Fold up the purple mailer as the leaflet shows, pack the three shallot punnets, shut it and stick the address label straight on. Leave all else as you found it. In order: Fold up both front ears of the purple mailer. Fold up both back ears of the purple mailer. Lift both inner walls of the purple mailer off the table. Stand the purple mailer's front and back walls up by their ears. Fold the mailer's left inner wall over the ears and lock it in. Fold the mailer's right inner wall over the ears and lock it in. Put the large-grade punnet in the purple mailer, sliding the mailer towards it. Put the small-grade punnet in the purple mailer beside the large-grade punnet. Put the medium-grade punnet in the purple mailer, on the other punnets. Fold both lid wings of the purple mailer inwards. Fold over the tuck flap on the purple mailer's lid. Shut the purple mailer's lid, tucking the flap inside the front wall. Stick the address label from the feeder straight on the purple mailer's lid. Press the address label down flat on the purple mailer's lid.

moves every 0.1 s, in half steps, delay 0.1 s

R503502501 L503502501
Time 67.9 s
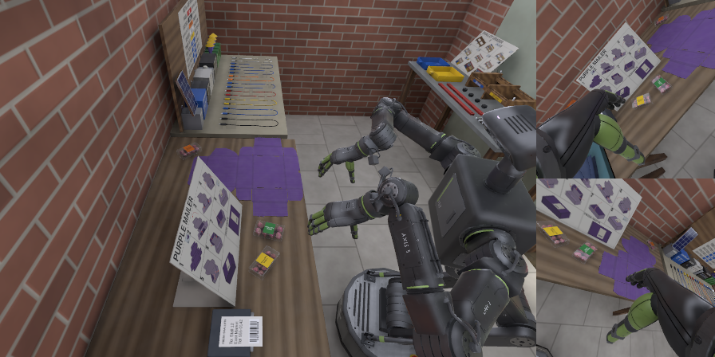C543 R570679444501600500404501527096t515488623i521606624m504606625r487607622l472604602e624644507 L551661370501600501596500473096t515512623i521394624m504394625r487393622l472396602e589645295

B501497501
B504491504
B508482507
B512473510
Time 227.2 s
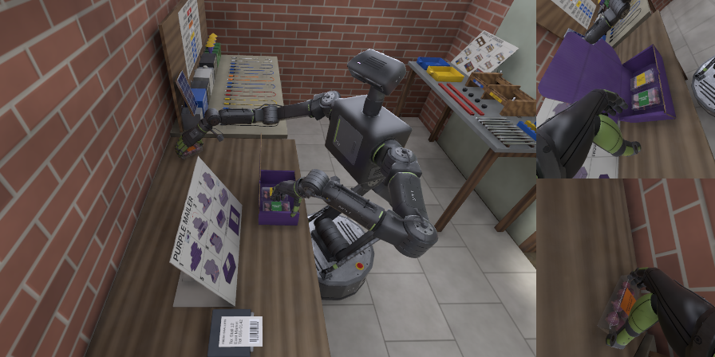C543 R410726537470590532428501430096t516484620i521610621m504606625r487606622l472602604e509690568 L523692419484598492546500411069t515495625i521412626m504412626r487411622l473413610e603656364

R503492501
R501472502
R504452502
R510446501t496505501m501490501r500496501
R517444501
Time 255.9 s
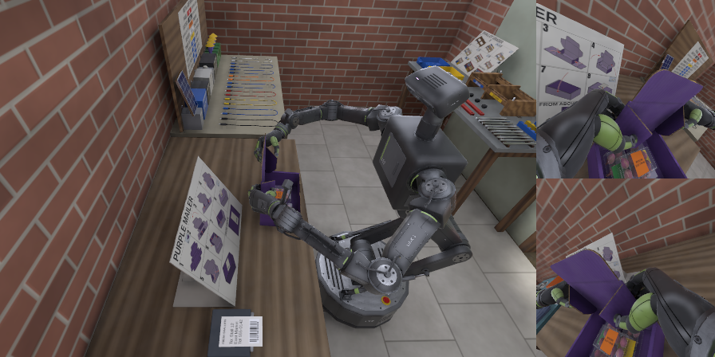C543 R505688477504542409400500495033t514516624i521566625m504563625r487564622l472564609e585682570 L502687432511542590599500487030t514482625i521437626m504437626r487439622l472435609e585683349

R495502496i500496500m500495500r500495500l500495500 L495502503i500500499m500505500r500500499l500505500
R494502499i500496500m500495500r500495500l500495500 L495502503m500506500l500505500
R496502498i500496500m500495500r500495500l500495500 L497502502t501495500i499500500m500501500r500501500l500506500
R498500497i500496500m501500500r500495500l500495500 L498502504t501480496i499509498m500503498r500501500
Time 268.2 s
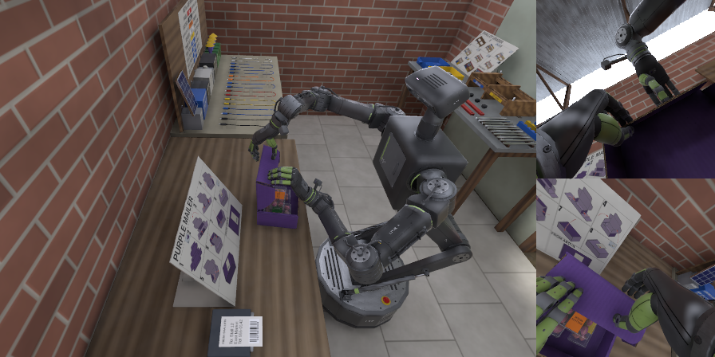C543 R503675465515599499401515506046t515515624i521576625m504577625r488577622l472579609e558645527 L509675440402503517503600500008t514467624i520444626m504444625r487446622l471448609e576684359

Rt500503500 Lt501504500i501492500l501488500
Lm500497501l501494500
Rt499504500 Ll501497500
Ll501498500
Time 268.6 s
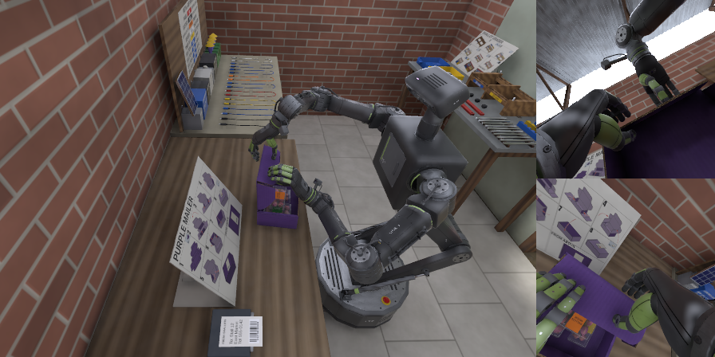C543 R503675465515599499401515506046t515515624i521576625m504577625r488577622l472579609e558645527 L509675440402503517503600500024t515473624i521433626m504434625r488433622l472432609e576684359

L508500495498500494500
Rt499504500 L516498488497500488500
Rt499504500 L528496477495500477500
L534494468494502468500
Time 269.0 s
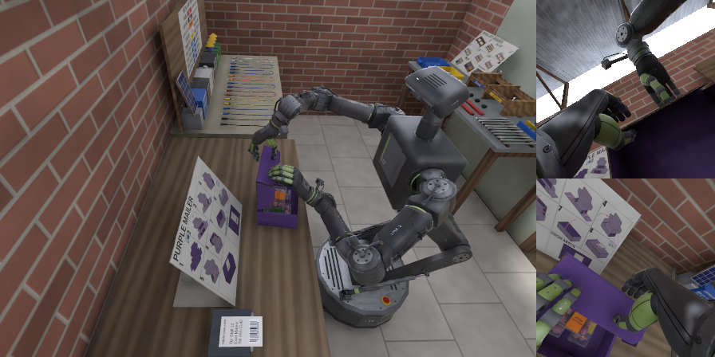C543 R503675465515599499401515506045t515516625i521576625m504577625r488577622l472579609e558645527 L512675437402514517514599498024t515473624i521433626m504434626r488433622l473431609e579681354

L529492464495500466500
R499504503t499504499 L520494461495498466500
R497510502 L511496457495496466500e529452460
R497516502t500503499 L506496454495494466500
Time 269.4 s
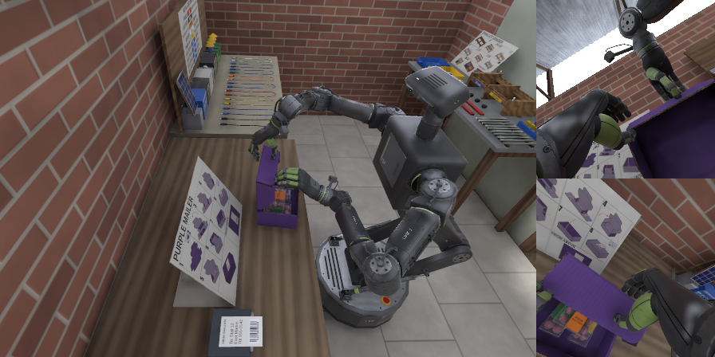C543 R503675465515599499401515506044t515517624i521576625m504577625r488577622l472579609e558645527 L516675429408537516536593495024t515473624i521433626m504434626r488433622l473431609e586673344

R497514502 L501496454495494466500
L500496452495494466500
R501506502t500502500 L500496452495492466500
L499496453493492464500
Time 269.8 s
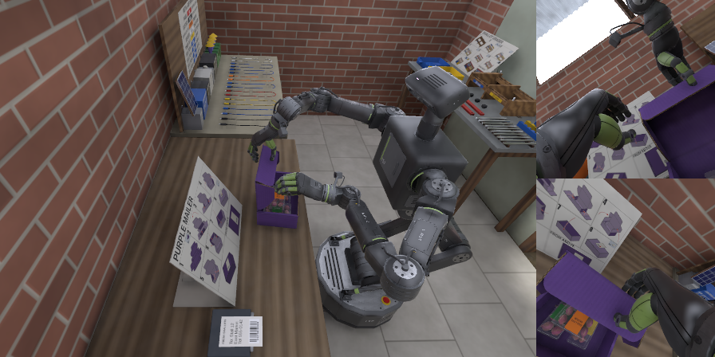C543 R502676465514599499401514506044t515518624i521576625m504577625r488577622l472579609e558646527 L517674418420560510560580494024t515473624i521433626m504434626r488433622l473431609e593663337

L499496453493494464500
L498496456494494468500
Rt500502501 L500498474497496481500
hold
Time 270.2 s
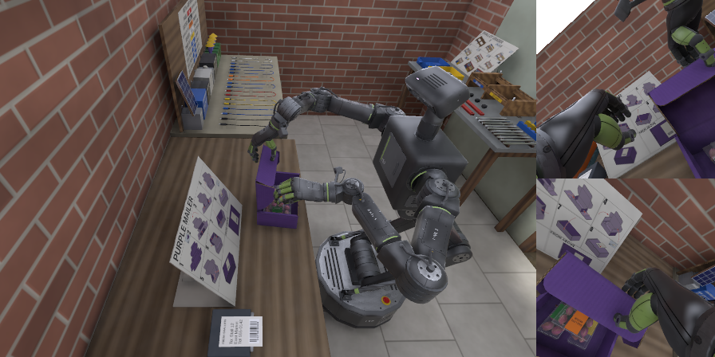C543 R502676465514599499401514506044t515517624i521576625m504577625r488577622l472579609e558646527 L517673407438578504578562495024t515473624i521433626m504434626r488433622l473431609e598657334

hold
hold
hold
hold
Rt501502499 L501504502e499490503
